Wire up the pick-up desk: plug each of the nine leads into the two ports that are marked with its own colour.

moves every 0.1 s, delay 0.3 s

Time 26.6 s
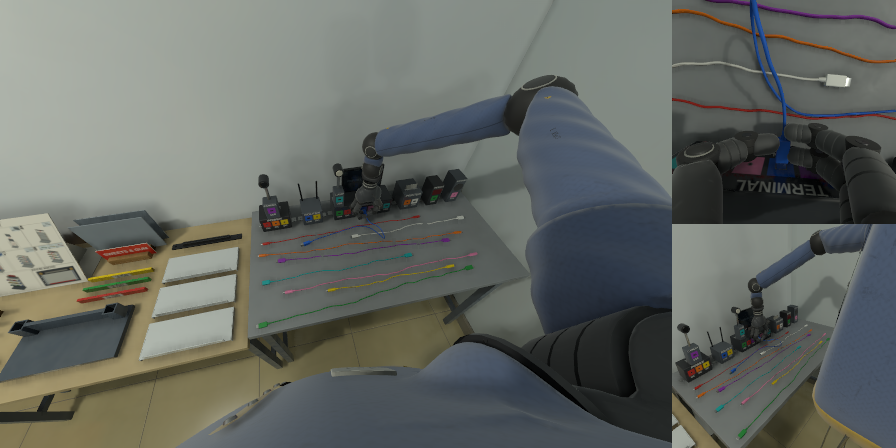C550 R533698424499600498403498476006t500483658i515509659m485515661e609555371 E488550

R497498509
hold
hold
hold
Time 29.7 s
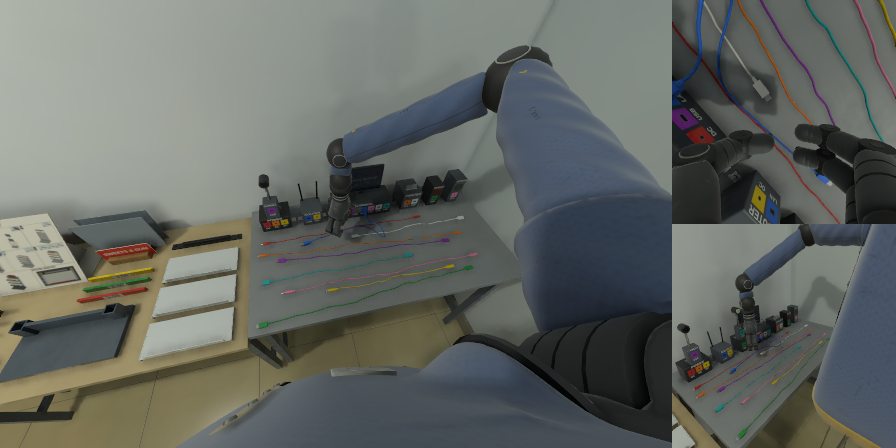C550 R500689396500600500460500408022t500477659i515521660m485522660e589544378 E488550

R458519494500467501500e455510505
R466518496501473502500e464510503
R479517496500481501500
R488505499501490501500
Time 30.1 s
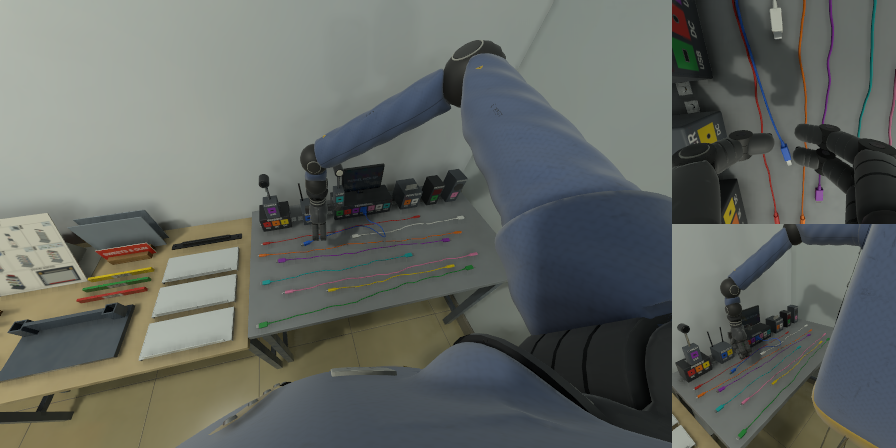C550 R480693393498600499511499401022t500477659i515521660m485522660e569544382 E488550

R496503498500496501500
hold
hold
hold
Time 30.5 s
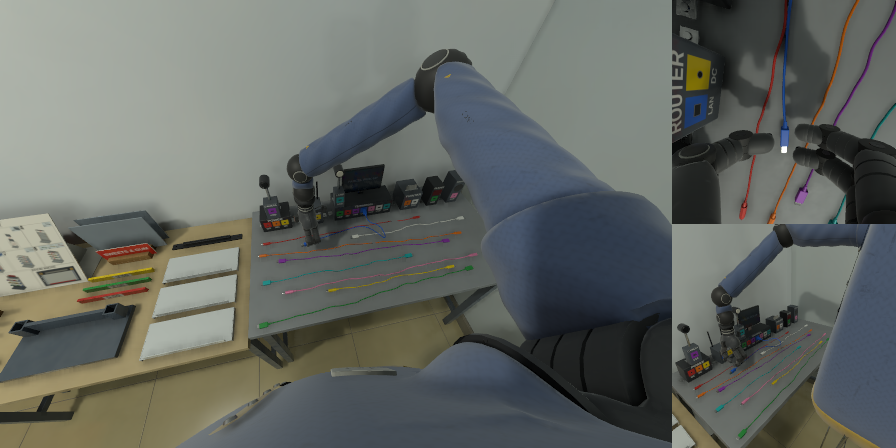C550 R469699392498600498540499408022t500477659i515521660m485522660e557547382 E488550

R499510498502500500500
R499520497503499501500
R500524497
R501520499501499500500t500504500i500496500m500496500
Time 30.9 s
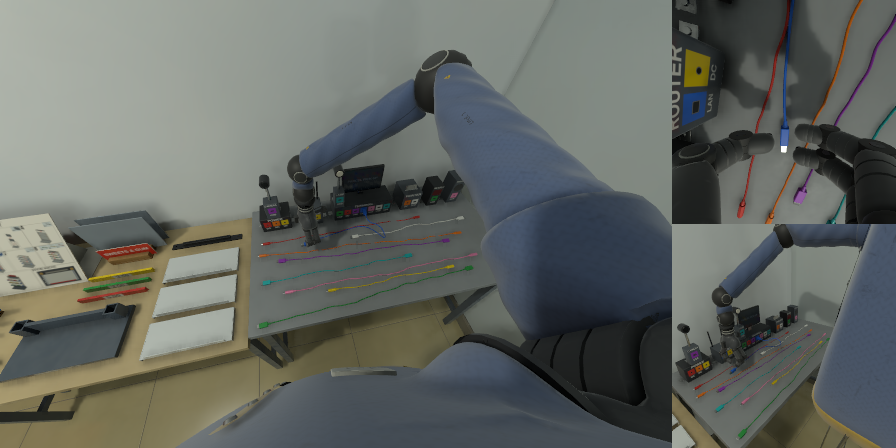C550 R469699392497600498541500409022t500477659i515521660m485522660e557547383 E488550

R500514499i500495500m500495500e509528499
R500507498t500504500i500495500m500495500
R501503499t500504500i500495500m500495500
Ri500495500m500495500
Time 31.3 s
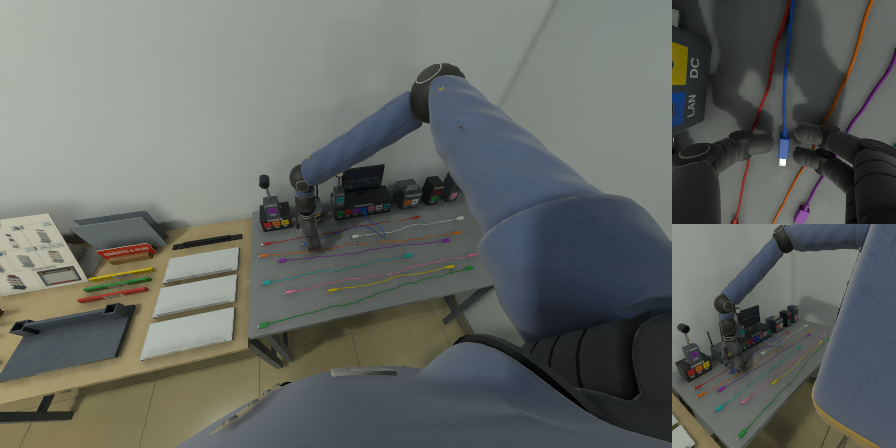C550 R469708392496600500542502409021t500478659i515521660m485521660e556553383 E488550

Rt500503500m500495500
R499500499t500498500i500496501m500501500
Ri500499501m500501500
Rt500507496i500495498m500494497
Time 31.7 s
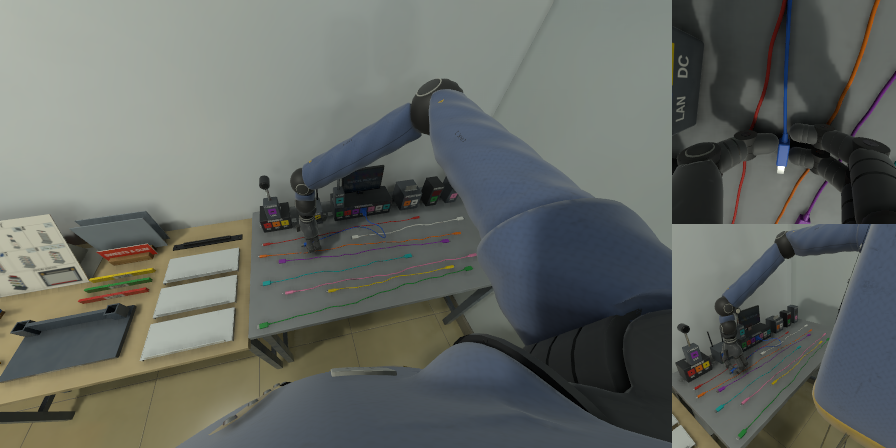C550 R469711392496600501542502409010t500483659i515515659m485515660e559560383 E488550

Rt500516491i500490494m500487493
Rt500521487i500485491m500482490
hold
Rt500519488
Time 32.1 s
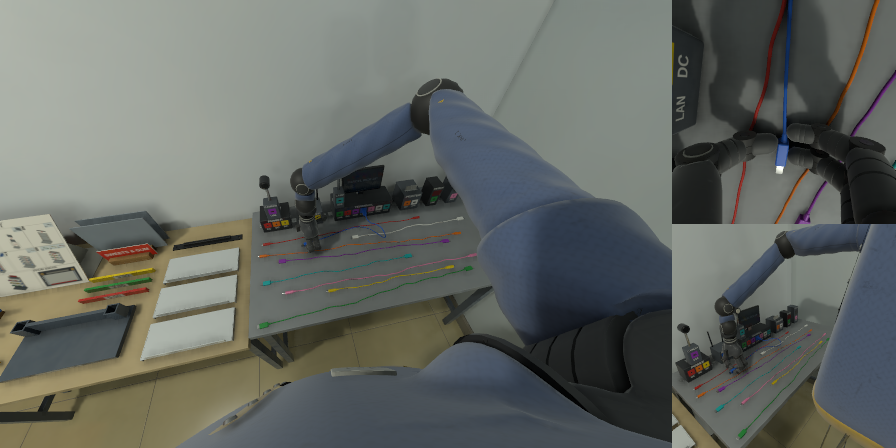C550 R469711392496600501542502409009t500482658i515512659m485515660e559560383 E488550

hold
Rm500482491
hold
R499496499
R499492499
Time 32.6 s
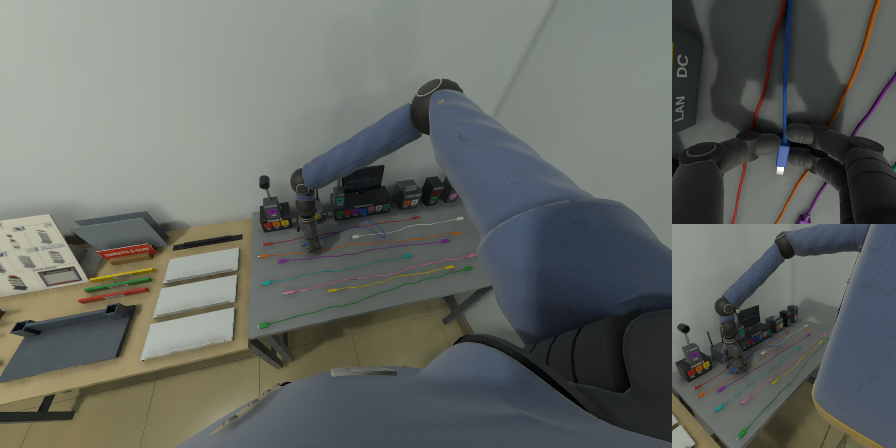C550 R469711392496600501542502409005t500485658i515511658m485514659e559560383 E488550

R499486499i500486493m500483491
R500482499t500515491i500489495m500485493
R500483499t500514491i500490495m500486493
R500488499
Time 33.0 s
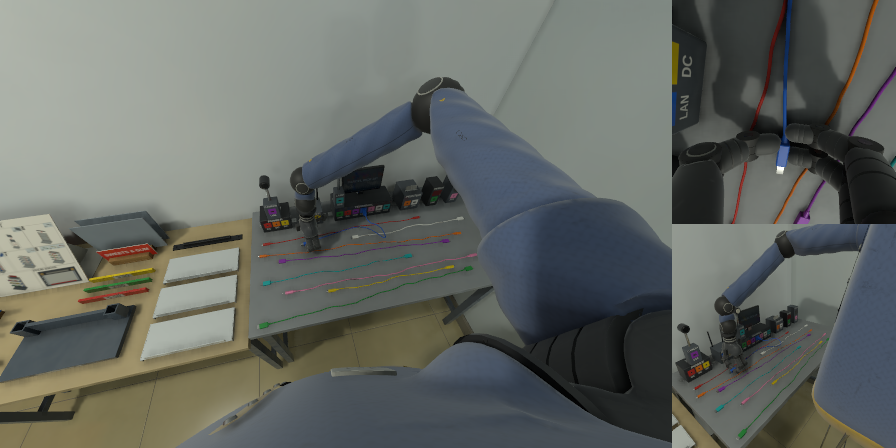C550 R469710392496600501542502409005t500485658i515511658m485513660e559559382 E488550

R499494499t500515491i500489494
hold
hold
hold
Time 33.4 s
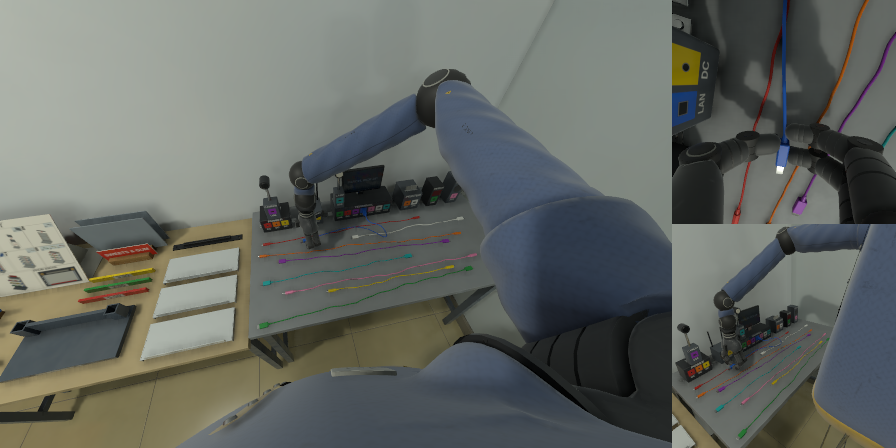C550 R469704392496600501542502409005t500485658i515511659m485513660e561555383 E488550

R500494498500506500500
R500489496500514500500
R500482494500523500500
R500477491500531500500i500488494e509497500
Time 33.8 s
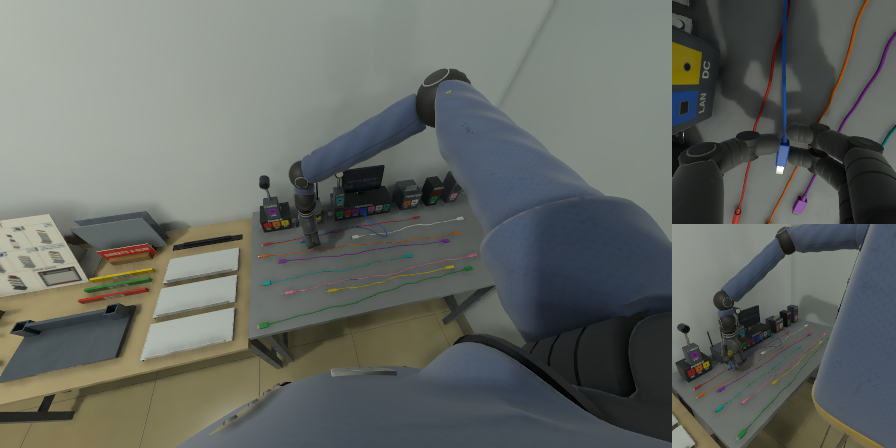C550 R469704392496600501542502409005t500485658i515511659m485513660e561555383 E488550

R500476490500535500500t500518489i500487493m500484492
R498478488500537500500t500519487i500485491m500482490
R496483486500537499500t500520486
R495486483499537499500i500484491e499507500
